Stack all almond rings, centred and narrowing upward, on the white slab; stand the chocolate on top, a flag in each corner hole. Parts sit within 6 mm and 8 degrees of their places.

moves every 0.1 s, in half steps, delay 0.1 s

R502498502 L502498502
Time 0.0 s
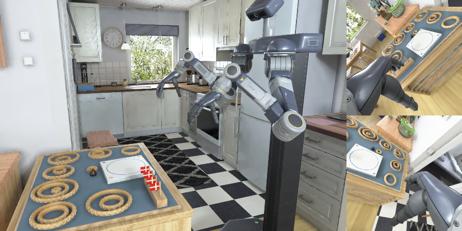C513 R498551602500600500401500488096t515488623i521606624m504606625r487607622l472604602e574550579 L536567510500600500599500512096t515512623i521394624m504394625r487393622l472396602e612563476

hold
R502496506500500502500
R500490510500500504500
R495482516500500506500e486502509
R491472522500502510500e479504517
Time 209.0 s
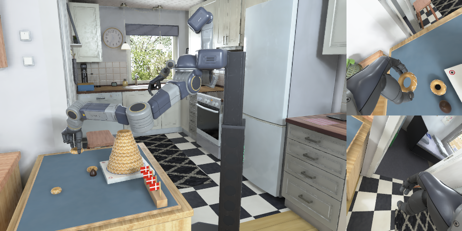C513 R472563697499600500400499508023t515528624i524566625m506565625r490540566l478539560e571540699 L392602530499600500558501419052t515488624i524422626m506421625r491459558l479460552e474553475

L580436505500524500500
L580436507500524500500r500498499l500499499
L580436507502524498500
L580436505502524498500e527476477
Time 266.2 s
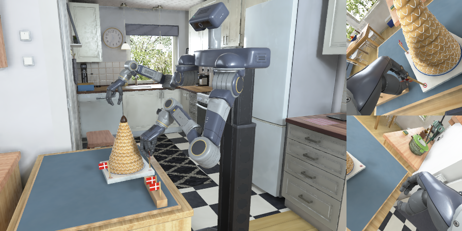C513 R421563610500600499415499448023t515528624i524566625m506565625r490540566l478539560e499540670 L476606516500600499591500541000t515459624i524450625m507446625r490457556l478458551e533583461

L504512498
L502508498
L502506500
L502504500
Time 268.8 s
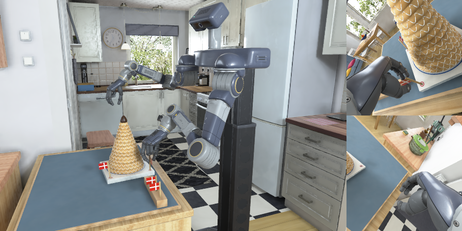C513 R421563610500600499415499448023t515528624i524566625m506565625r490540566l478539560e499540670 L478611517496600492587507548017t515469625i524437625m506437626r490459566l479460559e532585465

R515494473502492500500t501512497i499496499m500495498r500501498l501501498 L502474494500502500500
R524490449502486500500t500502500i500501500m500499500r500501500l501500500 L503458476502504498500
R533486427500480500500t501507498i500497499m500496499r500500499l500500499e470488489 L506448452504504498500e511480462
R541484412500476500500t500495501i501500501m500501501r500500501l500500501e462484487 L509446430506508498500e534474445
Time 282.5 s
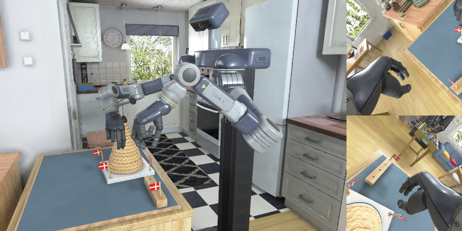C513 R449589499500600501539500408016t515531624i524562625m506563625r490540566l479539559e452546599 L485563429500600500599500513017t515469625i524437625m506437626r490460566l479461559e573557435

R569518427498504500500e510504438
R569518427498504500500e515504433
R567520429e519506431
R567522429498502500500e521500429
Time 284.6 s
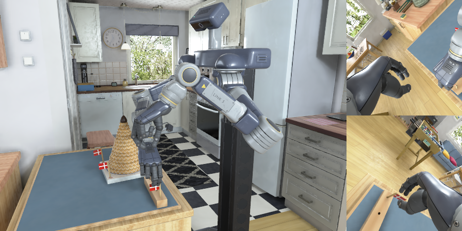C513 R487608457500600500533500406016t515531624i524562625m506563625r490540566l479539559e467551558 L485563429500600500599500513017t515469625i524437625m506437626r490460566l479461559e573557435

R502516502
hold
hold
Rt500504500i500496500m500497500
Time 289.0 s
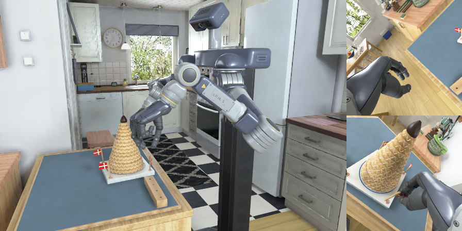C513 R458598565500600500411500455000t515541623i523551625m506553624r490542556l478542551e478545657 L485562429500600500599500513017t515469625i524437625m506437626r490460566l479461559e573557435

R494510510
hold
hold
hold
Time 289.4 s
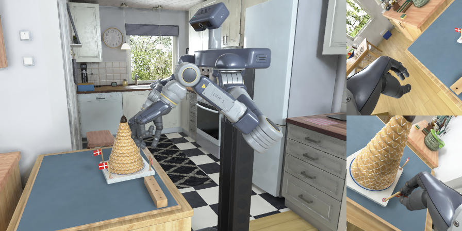C513 R456602568499600500409499459000t514541623i523551625m506553624r490543556l478542551e481547659 L485562429500600500599500513017t515469625i524437625m506437626r490460566l479461559e573557435

R502498502
hold
R500502502
R496510500
R494516500
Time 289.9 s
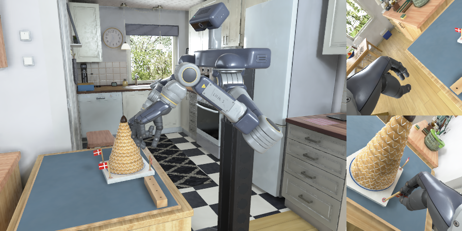C513 R456602568499600500409499459000t514541623i523551625m506553624r490543556l478542551e481547659 L485562429500600500599500513017t515469625i524437625m506437626r490460566l479461559e573557435

R496520500
R498518502
R498514502
R500512502
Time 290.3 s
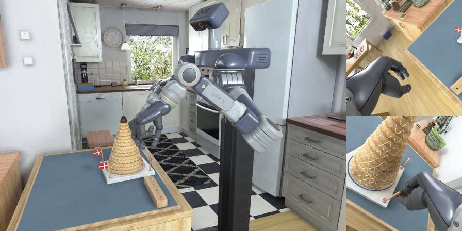C513 R454606568499600500409499459000t514541623i523551625m506553624r490543556l478542551e482549658 L485563429500600500599500513017t515469625i524437625m506437626r490460566l479461559e573557435

R502510500
R502506500
hold
hold
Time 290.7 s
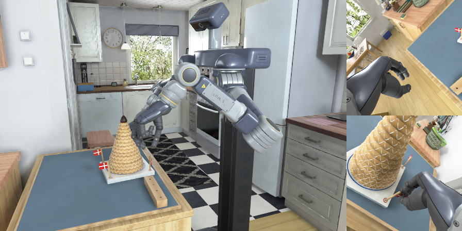C513 R454608568499600500409499459000t514541623i523551625m506553624r490543556l478542551e482550658 L485563429500600500599500513017t515469625i524437625m506437626r490460566l479461559e573557435

R506504504500498504500
R510508504498496510500e514504507
R510510502498496510500
R508510502498498506500t502512495i498492497m500494497
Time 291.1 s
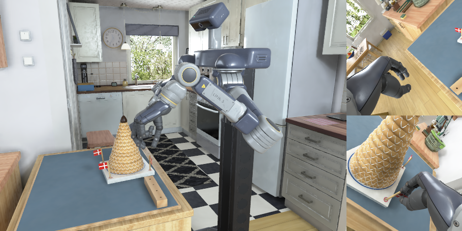C513 R455610568495600499410495457000t514541623i523551625m506553624r490543556l478542551e484551659 L485562429500600500599500513017t515469625i524437625m506437626r490460566l479461559e573557435

Rt501504499i499497499m500498499
Rt500499500i500501500m500501500
Rt500498500i500502500m500502500
Rt500497500i500503500m500504500
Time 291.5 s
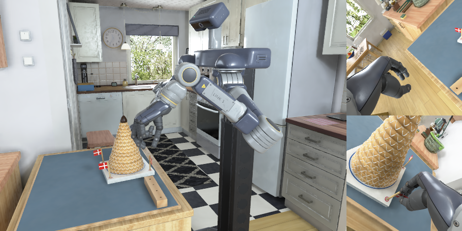C513 R455611568493600498410493457000t514539624i523552626m506554625r490543556l478542551e486552659 L485563429500600500599500513017t515469625i524437625m506437626r490460566l479461559e573557435

Rt500496500i500504500m500504500
Rt500493500i500509500m500507500r500498503l500500503
Rr500497504l500499503
Rt501496501m500504501r500498506l501498506
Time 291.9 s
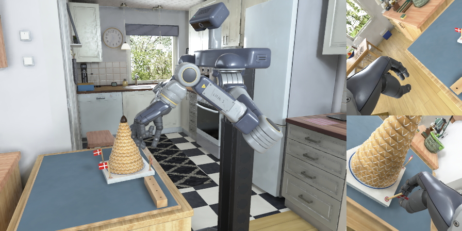C513 R455611568493600498410493457010t514534624i523559625m506560625r490542558l478541553e486552659 L485563429500600500599500513017t515469625i524437625m506437626r490460566l479461559e573557435

Rl501499503
Rr500500502l500500503
Rr500500502l500500502
Rr500500502
Rr500500502
Rr500500502l501500501
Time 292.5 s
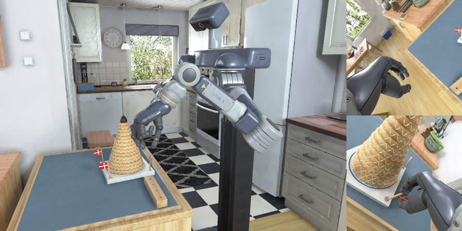C513 R455611568493600498410493457016t515531625i523562626m506563626r490540564l478540558e486552659 L485563429500600500599500513017t515469625i524437625m506437626r490460566l479461559e573557435

hold
Rl500499501
Rl500499501
R502500500
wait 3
R502488502
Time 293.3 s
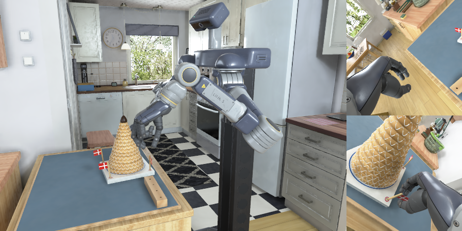C513 R455611568493600498410493457016t515531625i523562626m506563626r490540566l479539560e485552659 L485563429500600500599500513017t515469625i524437625m506437626r490460566l479461559e573557435

R502474502
R498452504
R494434510500498498500
R481424523502498496500e493424520
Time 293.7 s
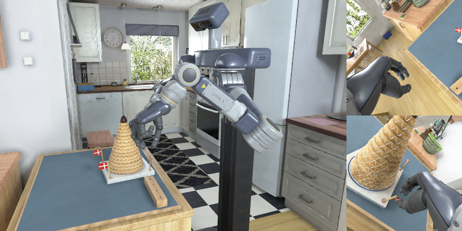C513 R455603569493600498410493457016t515531625i523562626m506563626r490540566l479539560e485549660 L485563429500600500599500513017t515469625i524437625m506437626r490460566l479461559e573557435

R471418537502498494500t500497500i500503500m500503500
R466416543502496494500t500488500i500512500m500511500
R466416545500496496500t500480500i500520500m500519500
R464416545500498496500t500482500i500518500m500518500
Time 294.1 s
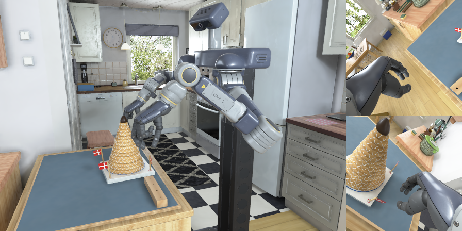C513 R448585577497600500411497454030t515524625i523570626m506570626r490540566l479539560e487530666 L485563429500600500599500513017t515469625i524437625m506437626r490460566l479461559e573557435

R464420545500498494500
R466426541500496496500
R471436537e532466509
R481456527
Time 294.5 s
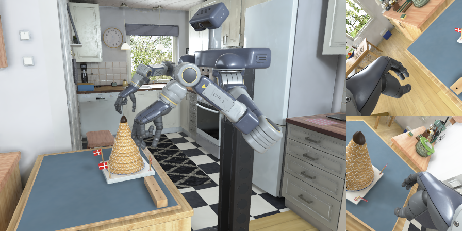C513 R440568586499600500412500452059t515510625i523584626m506585626r490540566l479539560e497517670 L485563429500600500599500513017t515469625i524437625m506437626r490460566l479461559e573557435

R491474516500498500500
R498488508
R500496504
hold
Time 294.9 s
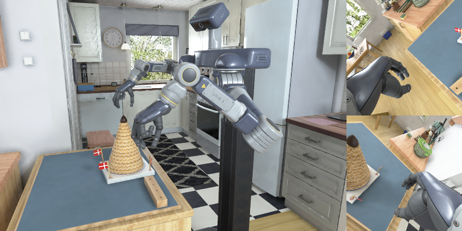C513 R438562589500600500413500451060t515509625i523584626m506585626r490540566l479539560e500514671 L485562429500600500599500513017t515469625i524437625m506437626r490460566l479461559e573557435

hold
hold
hold
hold
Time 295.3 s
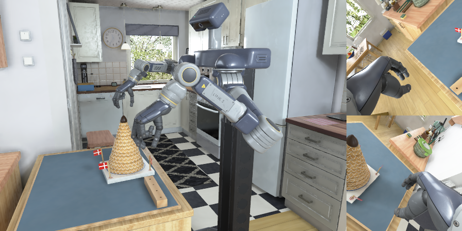C513 R438563589500600500413500452060t515509625i523584626m506585626r490540566l479539560e500514671 L485562429500600500599500513017t515469625i524437625m506437626r490460566l479461559e573557435

hold
hold
hold
hold
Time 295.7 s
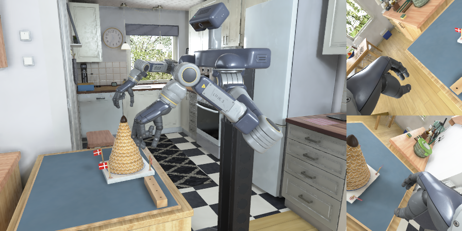C513 R438563589500600500413500452060t515509625i523584626m506585626r490540566l479539560e500514671 L485562429500600500599500513017t515469625i524437625m506437626r490460566l479461559e573557435

done
